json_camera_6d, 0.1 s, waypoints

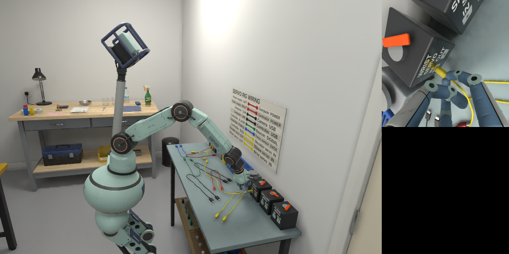R 317 356 1335, 40 82 41, -88 48 -9, 17, tips 0 29 102, 8 6 144, -8 6 144. Base. Camera 795, 3 -95 -32
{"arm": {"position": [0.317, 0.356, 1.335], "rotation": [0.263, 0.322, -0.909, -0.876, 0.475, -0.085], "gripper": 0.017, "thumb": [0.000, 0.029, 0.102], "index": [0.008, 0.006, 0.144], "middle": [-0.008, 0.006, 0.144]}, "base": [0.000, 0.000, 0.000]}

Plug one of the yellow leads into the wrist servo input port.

{"arm": {"position": [0.316, 0.357, 1.335], "rotation": [0.261, 0.324, -0.909, -0.873, 0.481, -0.080], "gripper": 0.011, "thumb": [0.000, 0.029, 0.102], "index": [-0.006, -0.002, 0.135], "middle": [0.006, -0.003, 0.135]}, "base": [0.000, 0.001, -0.001]}
